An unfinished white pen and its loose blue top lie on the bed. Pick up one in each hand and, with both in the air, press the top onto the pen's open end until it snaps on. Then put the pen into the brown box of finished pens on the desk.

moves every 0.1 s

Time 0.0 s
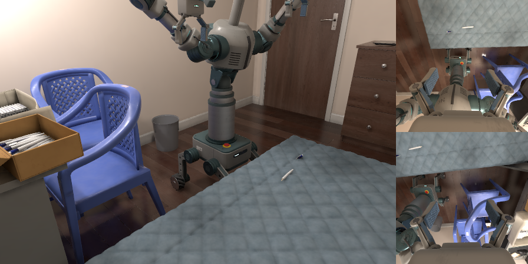C523 R498519491500600501425500434096e448477553 L600502547501600500425501434096e627470619

R500498502 L500499502
B495498504
B482495512
B469491521
B464488525
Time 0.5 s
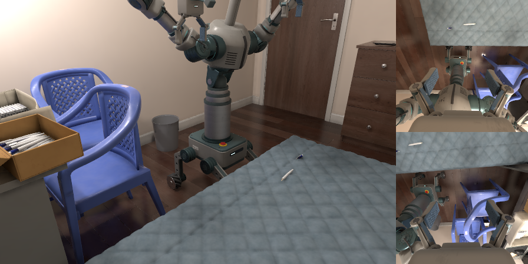C523 R497519495499600501428500431096e445478555 L596502556500600501428501430096e622470626

B468489523
B480494514
hold
hold
hold
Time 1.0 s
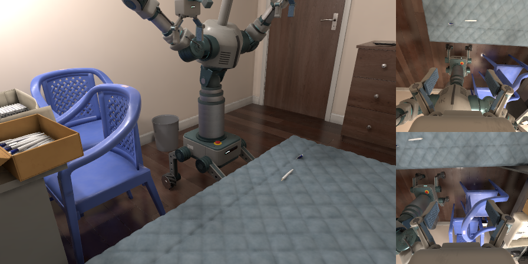C523 R496519497499600501430500428096e441477555 L593502561500600501431501428096e614470635

hold
hold
hold
hold
hold
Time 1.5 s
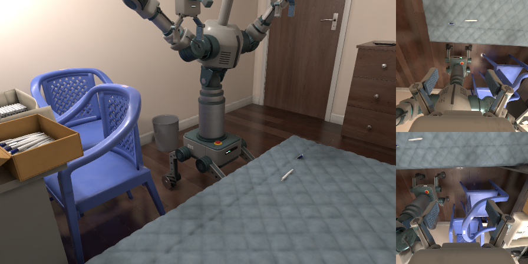C523 R496519498500600501430500428096e441477555 L593502561500600501431501428096e614470635

L500498502
R500498502500500500460 L500499502500500500460
R500498502500500500460 L502509500500500500460
R500498501500500500460 L504524496500500500460
R500499501500500500460 L506538493499499501460
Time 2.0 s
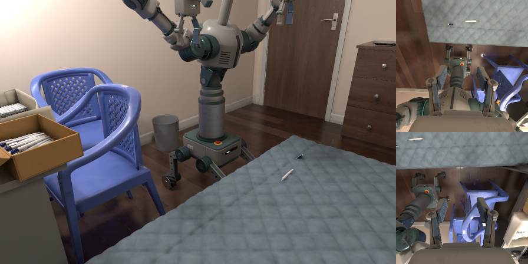C523 R495519498500600501430501429054e441477555 L594509560501600501431501428054e616472634

R501499501500500500475 L508546490499499501475e515516492
L509550490499499501500e514517491
L508550490498499501500e514519490
L508551489498499502500e515522489
R500498502 L508551489498500502500e514523488
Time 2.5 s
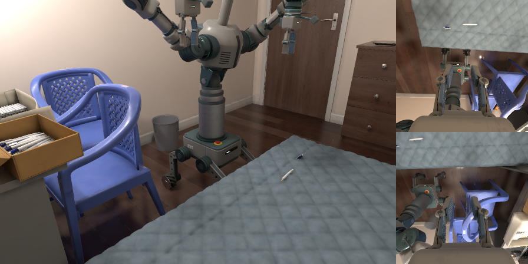C523 R496519498500600501430501429040e441478555 L599538554498600499432498427040e625481631

L508551489497500502500e513524488
L508550490496499503500e512525487
L508550489496499503500
L509551489496499503500
L508551489496499503500
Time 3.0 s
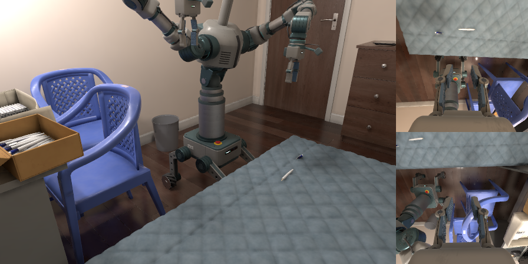C523 R496519498500600501430501429040e441478555 L603567547493600493433490426040e633495626

L508551489496499504500e509530489
L508550489495499504500
L509550489494499504500
L509550488494499505500
L509551488494499505500
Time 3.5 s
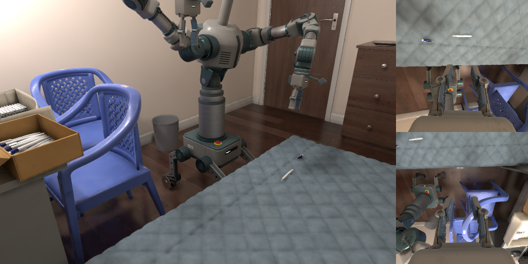C523 R496519498500600501430501429040e441478555 L608595541485598484435479427040e638512622

L508551488494499505500e504539492
L508550488493499505500e503540494
L508543490493499505500e502537495
L507533493495499504500e501532497
L504519495497500502500
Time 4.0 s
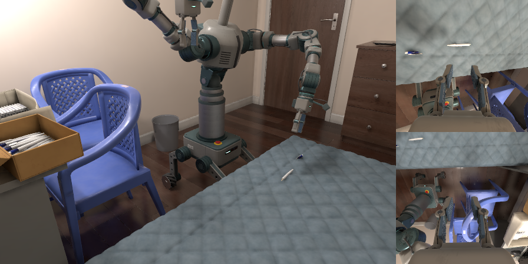C523 R496519498500600501430501429040e440478555 L612619536478594475438467429040e640531620

L501506498
L500499501
hold
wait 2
R500498502
R500497503 L500497502
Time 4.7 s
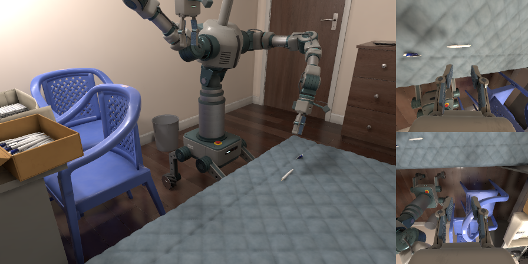C523 R496519498500600501430501429040e440478555 L612620535478594475438466429040e640533619

L500496502
R500497502
hold
hold
hold
R500499502
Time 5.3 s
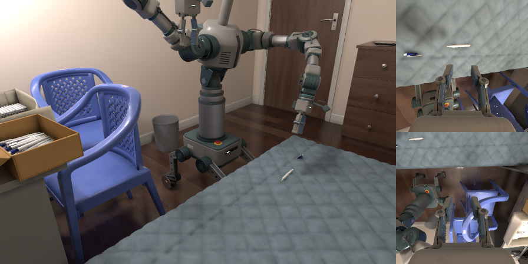C523 R496519498500600501430501429040e440477556 L612619535478594475438466429040e641533620

R499500502500499499500
R498502502501497497500
R498505501501495496500
R499507501502494495500e490518488
R500508501502492493500e488524485
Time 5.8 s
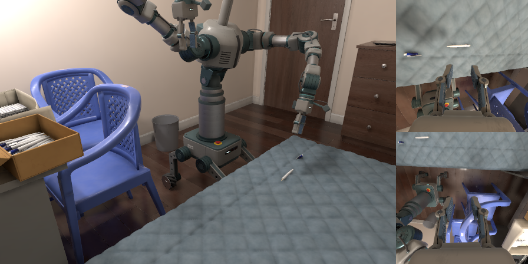C523 R495522498506600504436507423040e437483553 L612619536478594475438466429040e641533620

R501511501502490491500e487527485
R502513501503489491500e488531483
R505514501503487490500e489535480
R510515501502484488500e491539478 L500499501
R514516502501482487500e494543476
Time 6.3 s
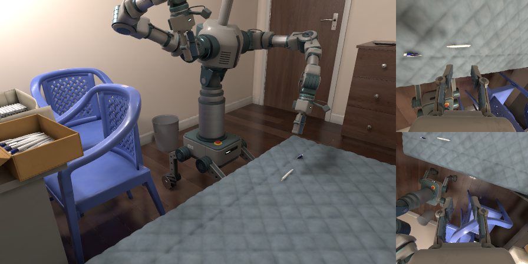C523 R498530498524596514461523411040e430500545 L612619535478594475438466429040e641533620

R519516503501481487500e499546473
R524514504500479486500e505548470
R530512506499477486500e511548469
R535510507497475485500e519548466
R541508509496474485500e526550465
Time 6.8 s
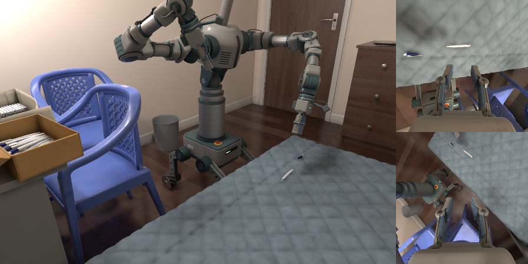C523 R513537501541587527508526404040e434525530 L612619535478594475438466429040e641533620

R547507511496473485500e534547464
R553508514497474485500
R560511515497476486500
R567519516498479489500e555535471
R575531517500483493500e558530476
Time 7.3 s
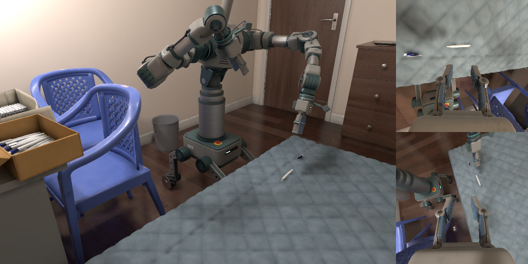C523 R545546509544578544554516418040e458547514 L612619535478594475438466429040e641533620

R579546517500487498500e560526481
R575557515499492503500e557521486
R564562512496496508500e550514491
R550562508492498510500e542509495 L500498501499500500500
R540560506490498510500e538505497
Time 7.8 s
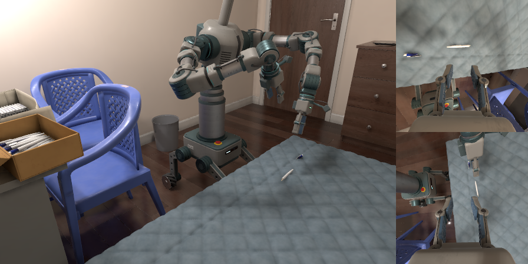C523 R579577518529585545564518425040e488556508 L612619535478594474438466429040e641533620

R532558505488497510500e535503498 L499498502
R526555503486497510500e533501500
R521550501485497510500e531499501
R516544500485496509500e529498501
R512539499486495508500e526499502
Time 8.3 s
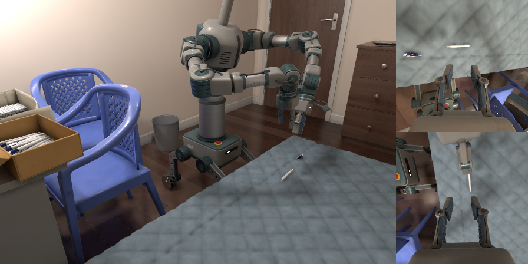C523 R592605520511597524569510428040e506556509 L612619536478594474438466429040e641532620

R509533497487495506500e523498503
R506526496487495505500e520497503
R504521496488496505500e518498503
R503518495490497504500e516499503
R503512496493497503500e513499502
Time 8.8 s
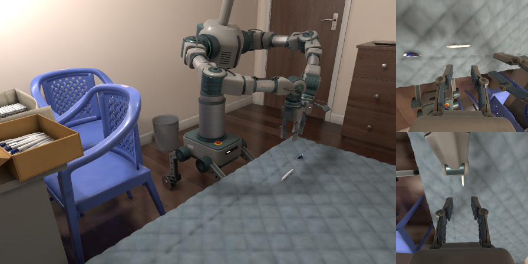C523 R596619518501600504574502433040e515555511 L612619535478594474438466429040e641532620

R502507498495497502500e510499502
R501503499496498501500
R500500500
hold
hold
hold
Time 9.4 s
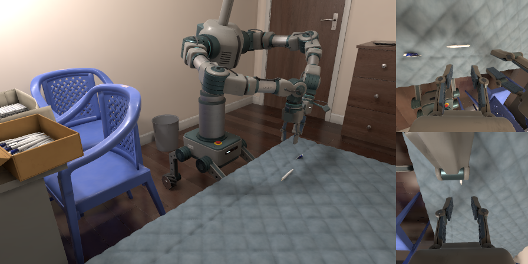C523 R596621517500600500576500435040e518554511 L612619535478594474438466429040e641532620

hold
hold
hold
R499498500
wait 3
R500500502 L500500501
R500507502e502520502 L499507502e504522501
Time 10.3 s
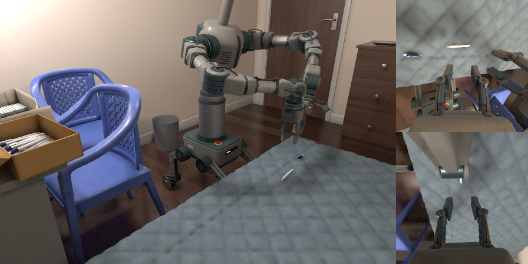C523 R596621517500600500576500435040e517554511 L612619535478594474438466429040e641533620

R499516502501500501500e502537502 L499516502501500501500e509538502
R499525502e502546501 L500525502e511546502
R500528502e502546501 L501527501e510547501
R499524502500500500500e502542500 L499524502500500500500e509543501
R499521502e502537499 L500521502e508538500
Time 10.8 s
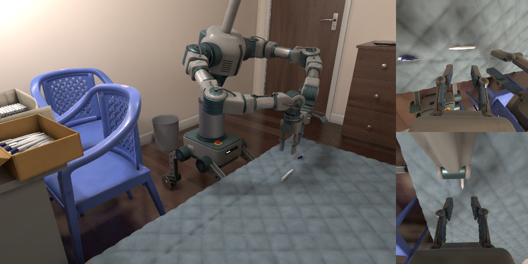C523 R596634518499600501576502435040e517576511 L612633536477594475439466429040e646554622

R500520501e503535499 L500519501e507535499
R500519501e503534499 L500518501e507535499
R500517501e504534499 L500517501e507535499
R500516501e504534499 L500516501e507536499
R501512501e504533499 L500512500e507535500
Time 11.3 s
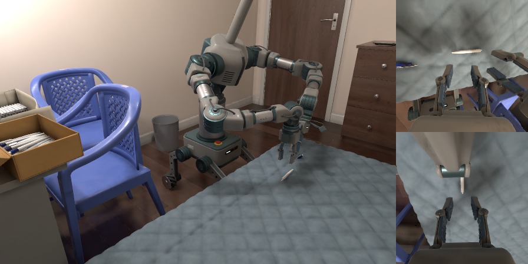C523 R596645518499600501576502435040e517594510 L612644536477594475438466429040e651572622

R501504500499500499500e505526499 L501504500499500499500e506528500
R501497500e504514501 L501497500e502516501
L500495500
hold
hold
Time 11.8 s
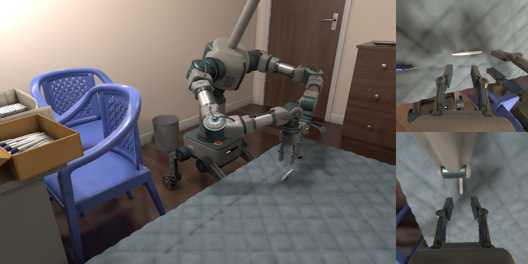C523 R596646517500600500576500435040e518601510 L612644535478594474438466429040e653579623

hold
R501508503499501500486 L497508499499499500460
R502517505 L495517496
R502525505 L495525495
R502526504 L496525495
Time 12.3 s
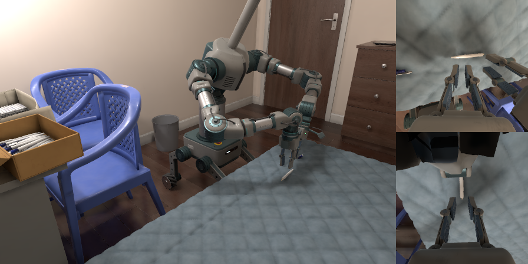C523 R597653518500600500575500434026e518604512 L611651534478594474439466429003e651583621

R501524504500501500500 L496524497
R501521503 L498520498
R500516502 L499516500
R500512501 L500512501
R500508501 L499508501
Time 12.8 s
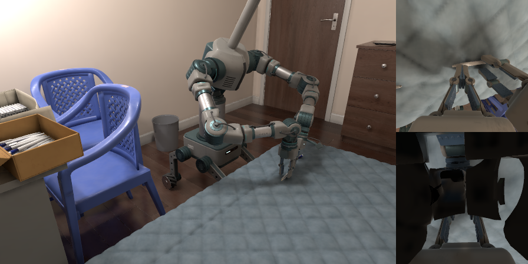C523 R597664519500600500575500433026e518608515 L610662532478594474439466429000e647589619

R500505501 L500505501
R500504501 L500504501
R500506501 L500505501
R500507501 L500504501
R499508501 L500503501
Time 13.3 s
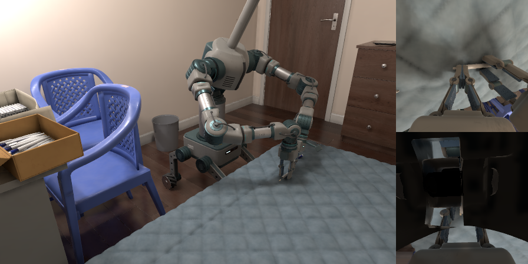C523 R597665519500600500575500433027e518609515 L610665532478594473438465429000e646590619

hold
hold
R500505501499500501490
R500503501499500501490
R500503501499500500475
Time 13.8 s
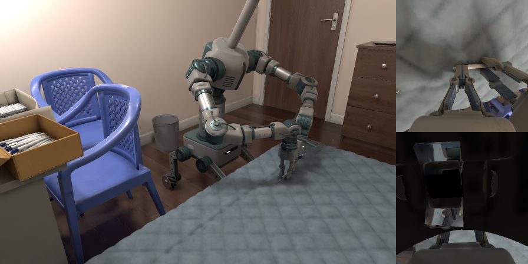C523 R597665519499600500575501434019e519609515 L610665532478594473439465429000e646591619

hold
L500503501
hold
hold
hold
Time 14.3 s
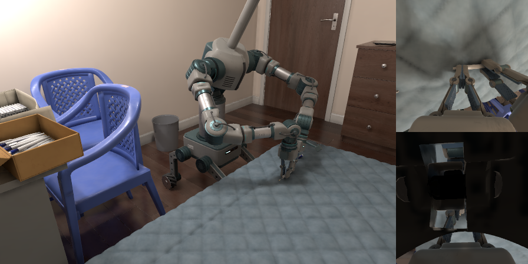C523 R597665520500600500574500433010e518609515 L610665532478594473439465429000e646591619

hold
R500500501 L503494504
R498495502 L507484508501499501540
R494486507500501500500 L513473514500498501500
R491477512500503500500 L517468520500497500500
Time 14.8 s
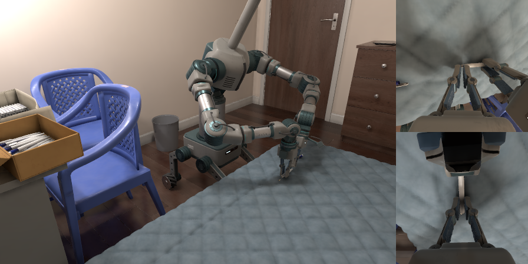C523 R596663521500600500574500433009e517609514 L613659535478594473440465428012e651587623

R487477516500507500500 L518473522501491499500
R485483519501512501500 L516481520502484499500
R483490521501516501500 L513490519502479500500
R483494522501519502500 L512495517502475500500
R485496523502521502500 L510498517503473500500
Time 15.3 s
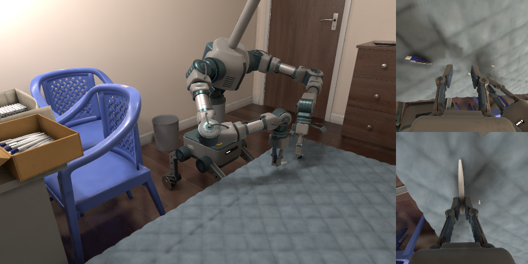C523 R588655530499600500556501417011e511610514 L620651546488595470465467412040e658582634

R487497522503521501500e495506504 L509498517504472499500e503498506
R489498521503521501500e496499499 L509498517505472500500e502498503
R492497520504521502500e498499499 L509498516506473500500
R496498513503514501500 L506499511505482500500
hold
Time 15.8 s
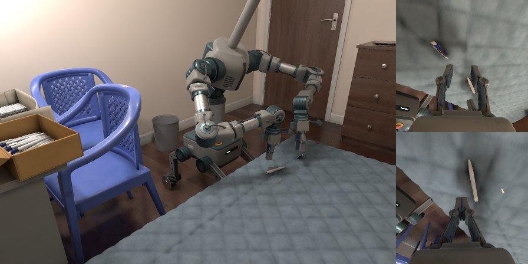C523 R582654540498600506523506403000e508611515 L625650554501597475509475404040e660581637

hold
R500498500500500500540 L499498500500501500500
R500497499499498500500 L495497498499507500500
R499496497499497500500 L490497496498515501500
R499494495499496499500 L487497494498521501500
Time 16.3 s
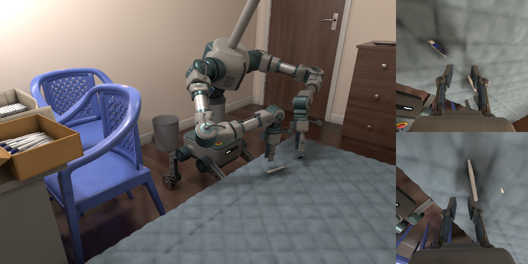C523 R582654539498600505525506403035e508611515 L623650553498597474500474403040e659580636

R500493494499495499500 L485496493498524501500
R500494494499494500500 L483496492498525501500
R499494494499494500500 L483496492497525501500
R499494493498495499500 L484496492497525501500
R500493493498495499500 L484495492498525501500
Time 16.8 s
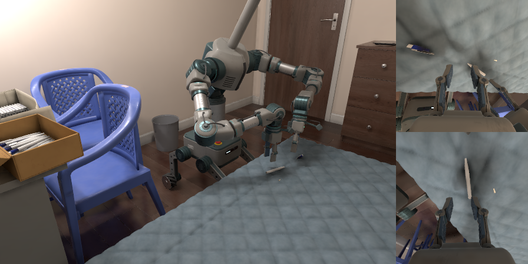C523 R582651535499600503535503406040e507608513 L614648548485595474457470415040e657580632

R500494494499495500500 L484495492498525501500
R500494494499495500500 L484496493497525501500
R500493494498494499500 L483496493497525501500
R500493494498494499500 L484496493498524501500
R499495495499496500500 L487496495498520501500
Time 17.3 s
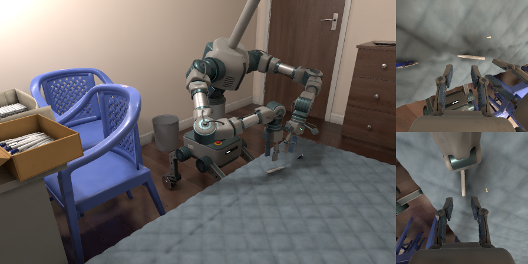C523 R583648531500600500544500410040e507606511 L606647543472594481424467445040e653581624

R499496497499498500500 L491497497498515500500
R500497499 L495498499499508500500
R500498500500499500500
hold
hold
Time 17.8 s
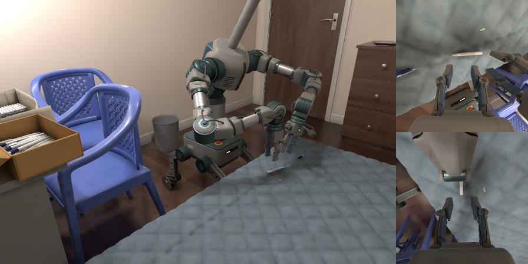C523 R582648530500600500547500412040e507605511 L604646541470594484417466456040e652581622

R501506502500501500486 L498507498500500500460e496503495
R502514503 L495515496500501500500
R502520503 L494521495
R503521502 L494522495499501500500
R502520502 L496522497
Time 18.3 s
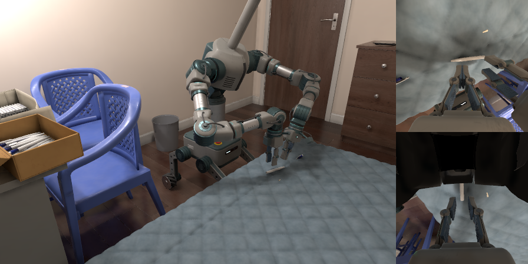C523 R584656531500600500546500411026e507609513 L601655539469594485416466458000e649585619

R501519502 L498519498
R500515501 L499515500
R500512501 L499511501
R500508501 L500508501500500500500
R500505501 L500506501
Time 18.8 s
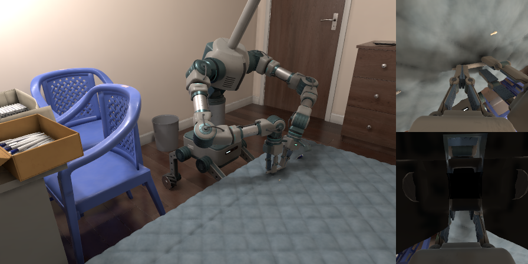C523 R584664531500600500546500411026e506612515 L601664538469594485416466458000e646590618

R500503501 L500504501
R500504501 L500504501
R500505501 L500505501
R500506501
L500505501
